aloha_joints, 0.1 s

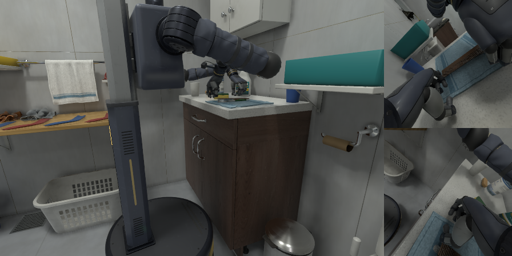R joints 71 11 -80 105 71 -69 3, 383 125 879, -1 -10 -99, 4 99 -10, 14, tips 18 26 106, 17 67 108, 7 44 74, -10 40 66, -21 39 59. L joints 60 36 -55 82 99 -77 -57, 552 119 879, 0 -10 -99, 4 99 -10, 15, tips 17 -26 106, 17 -68 108, 7 -43 74, -10 -40 66, -21 -39 60. Torso joints 639. Base. Camera -173 -810 1000, 40 88 -26, 91 -42 -3
[1.047, 0.632, -0.964, 1.436, 1.736, -1.343, -0.998, 0.15, 0.017, -0.026, 0.106, 0.017, -0.068, 0.108, 0.007, -0.043, 0.074, -0.010, -0.040, 0.066, -0.021, -0.039, 0.060, 1.232, 0.186, -1.399, 1.830, 1.240, -1.208, 0.061, 0.15, 0.018, 0.026, 0.106, 0.017, 0.067, 0.108, 0.007, 0.044, 0.074, -0.010, 0.040, 0.066, -0.021, 0.039, 0.059, 0.639, 0.000, 0.000, 0.000]

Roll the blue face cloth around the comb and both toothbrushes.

[1.038, 0.635, -0.963, 1.426, 1.736, -1.341, -1.015, 0.15, 0.017, -0.026, 0.106, 0.017, -0.068, 0.108, 0.007, -0.043, 0.074, -0.010, -0.040, 0.066, -0.021, -0.039, 0.060, 1.223, 0.176, -1.408, 1.818, 1.228, -1.200, 0.059, 0.15, 0.018, 0.026, 0.106, 0.017, 0.067, 0.108, 0.007, 0.043, 0.074, -0.010, 0.040, 0.066, -0.021, 0.039, 0.059, 0.639, 0.000, 0.000, 0.000]
